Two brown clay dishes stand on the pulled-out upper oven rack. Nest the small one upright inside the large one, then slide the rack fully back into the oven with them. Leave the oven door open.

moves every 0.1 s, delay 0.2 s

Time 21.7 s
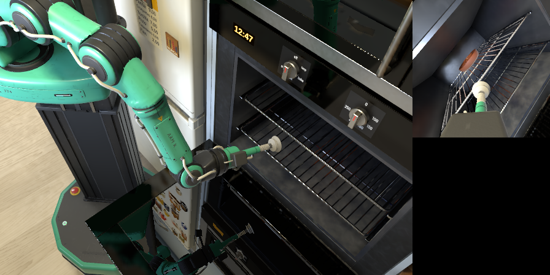C553 R542698388586523545518569430040e453613381

R472492478
R480494485
R489496492
hold
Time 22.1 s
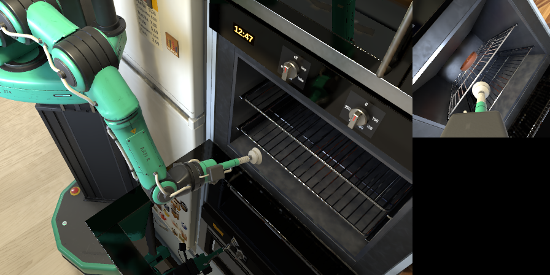C553 R532695380586523545519569430040e446608374

hold
hold
hold
hold
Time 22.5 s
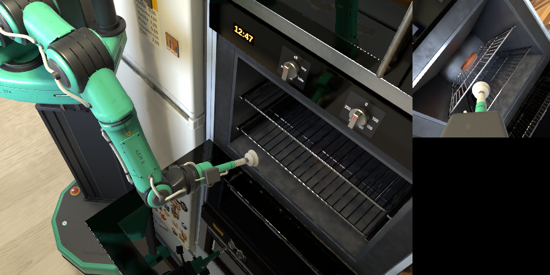C553 R531695379586523545519569430040e445608373

hold
hold
hold
hold
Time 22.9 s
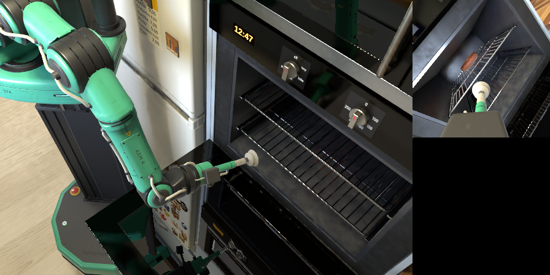C553 R531695379586523545519569430040e445608373

hold
